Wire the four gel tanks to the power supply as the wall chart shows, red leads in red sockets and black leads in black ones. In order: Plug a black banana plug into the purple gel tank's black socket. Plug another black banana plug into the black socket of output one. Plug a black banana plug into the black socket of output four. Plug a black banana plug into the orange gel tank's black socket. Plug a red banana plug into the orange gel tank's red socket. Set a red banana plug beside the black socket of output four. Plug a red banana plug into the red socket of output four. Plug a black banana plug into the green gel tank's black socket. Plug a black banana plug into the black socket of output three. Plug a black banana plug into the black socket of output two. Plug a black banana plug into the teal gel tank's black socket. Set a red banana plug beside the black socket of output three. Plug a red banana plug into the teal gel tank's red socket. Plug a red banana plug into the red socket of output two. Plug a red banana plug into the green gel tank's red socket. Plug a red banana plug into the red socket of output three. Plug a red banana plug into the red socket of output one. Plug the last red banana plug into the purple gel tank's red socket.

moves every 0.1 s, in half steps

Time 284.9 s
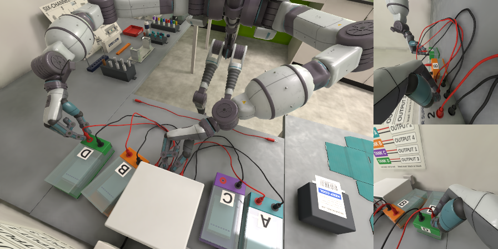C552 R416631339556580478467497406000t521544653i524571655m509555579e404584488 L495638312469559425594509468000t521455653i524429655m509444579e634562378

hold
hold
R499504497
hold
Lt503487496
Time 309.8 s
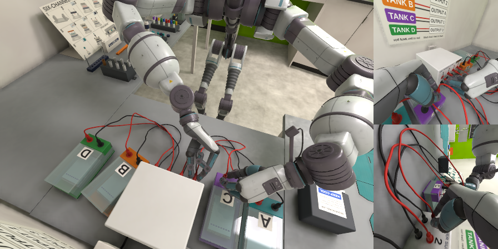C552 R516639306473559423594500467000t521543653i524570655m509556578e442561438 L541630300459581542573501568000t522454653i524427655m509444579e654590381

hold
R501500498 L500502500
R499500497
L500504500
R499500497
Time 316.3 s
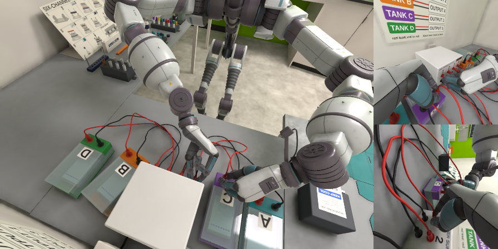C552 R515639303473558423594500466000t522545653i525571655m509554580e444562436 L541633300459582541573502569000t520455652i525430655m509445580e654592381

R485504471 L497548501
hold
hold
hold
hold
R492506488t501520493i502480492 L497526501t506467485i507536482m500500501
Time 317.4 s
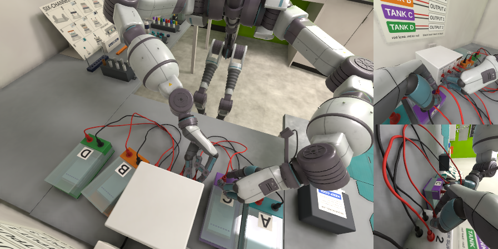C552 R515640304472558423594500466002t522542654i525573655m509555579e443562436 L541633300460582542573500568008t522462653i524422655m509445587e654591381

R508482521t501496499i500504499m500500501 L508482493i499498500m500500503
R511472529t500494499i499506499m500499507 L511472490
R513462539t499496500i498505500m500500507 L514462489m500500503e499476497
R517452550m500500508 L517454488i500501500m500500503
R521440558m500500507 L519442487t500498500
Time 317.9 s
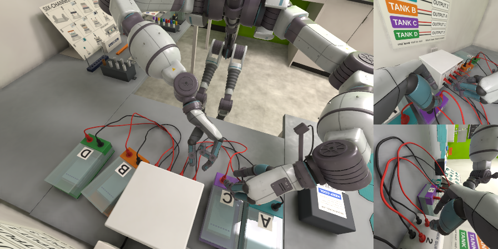C552 R519630314472557423594500466009t522537653i523579654m509554588e439556441 L545623297460582542573501568011t522465653i523421655m509445592e654587381

R523432564t499501500m500500506 L522434490m500500502
R523426566m500500503e489430539 L522430495
R522424561 L521430498
R521430554m500500501 L516436503e507470503
R517442545 L514448504e509472504
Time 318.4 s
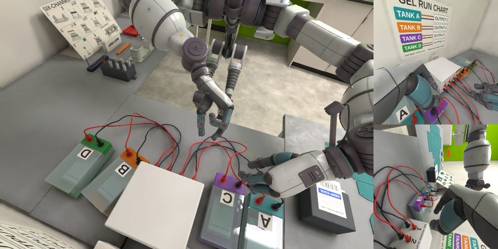C552 R525610331473557423594500466008t521538653i523579654m509554593e436540451 L550605296460582541573501568009t522463653i523422655m509445593e656579381

R511454534e495468524 L511460505e507478503
R508466526e490492517 L509472504e505486503
R505480513e491500509 L504482500
R501496503e497504501
hold
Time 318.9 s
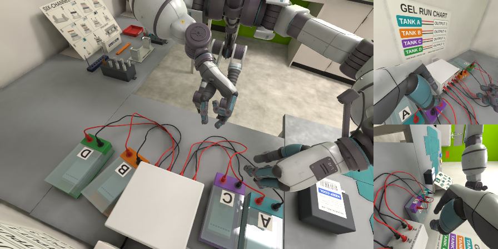C552 R526604335472558423594500466008t521538653i523579654m509554593e434536455 L552599297460582542573501568009t522463653i523422655m509445593e657576382

hold
hold
hold
L499500502
L499500502
hold
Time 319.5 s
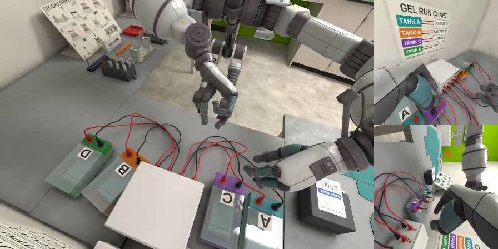C552 R526604335473558423594500466008t521538653i523579654m509554593e434536455 L551600297460582542573501568009t522463653i523422655m509445593e657576382

hold
hold
hold
hold
hold
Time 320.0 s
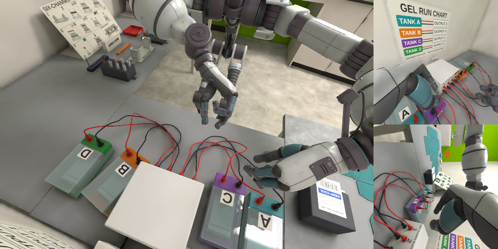C552 R526604335472558423594500466008t521538653i523579654m509554593e434537455 L551599297460582542573501568009t522463653i523422655m509445593e657576382

done
